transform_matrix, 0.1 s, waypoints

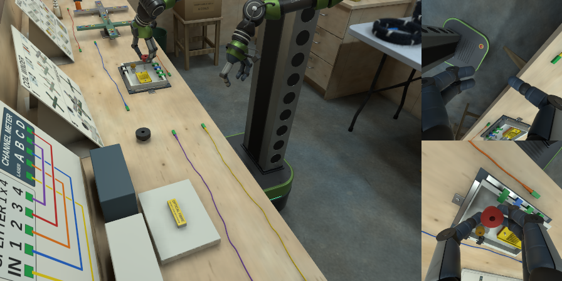R 454 -138 60, -4 4 -100, -63 78 6, 22, tips 0 -22 145, 12 17 146, -12 17 146. L 222 224 92, 0 0 -100, 90 43 0, 52, tips 0 35 132, 12 -34 133, -12 -34 133. Base. Camera 710 1116 657, -32 -70 -64, -92 39 4
right matrix: -0.779 -0.626 -0.041 0.454 -0.627 0.778 0.043 -0.138 0.005 0.059 -0.998 0.060; gripper: 0.022; thumb: 0.000 -0.022 0.145; index: 0.012 0.017 0.146; middle: -0.012 0.017 0.146
left matrix: -0.433 0.901 0.000 0.222 0.901 0.433 0.000 0.224 -0.001 0.000 -1.000 0.092; gripper: 0.052; thumb: 0.000 0.035 0.132; index: 0.012 -0.034 0.133; middle: -0.012 -0.034 0.133
base: 0.000 0.000 0.000

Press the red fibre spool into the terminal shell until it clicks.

right matrix: -0.779 -0.626 -0.039 0.453 -0.627 0.778 0.042 -0.139 0.004 0.057 -0.998 0.059; gripper: 0.008; thumb: 0.000 -0.015 0.143; index: 0.012 0.011 0.145; middle: -0.012 0.011 0.145
left matrix: -0.433 0.902 0.000 0.222 0.901 0.433 -0.001 0.224 -0.001 0.000 -1.000 0.092
